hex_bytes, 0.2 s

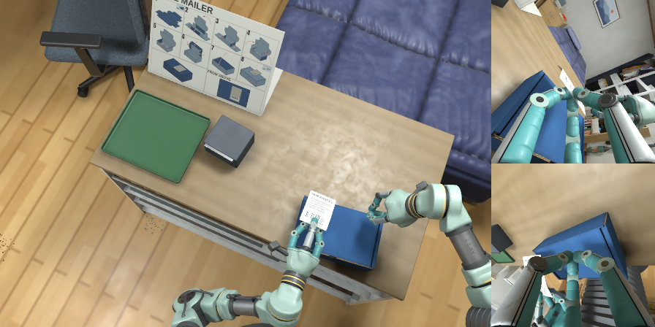R 347 1174 279, -39 91 12, 19 21 -96, 0, tips 0 -8 147, 6 4 147, -7 4 147. L 178 1159 243, 37 17 91, 6 -98 16, 0, tips 0 8 147, 6 -4 146, -5 -4 146. Base. Camera 2052, 0 94 34, 100 0 0

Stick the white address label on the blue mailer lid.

8048037FE800800800FFF8008008008008008008008008005CB7977A58028707F4FFF800800800800800800800800800800800800
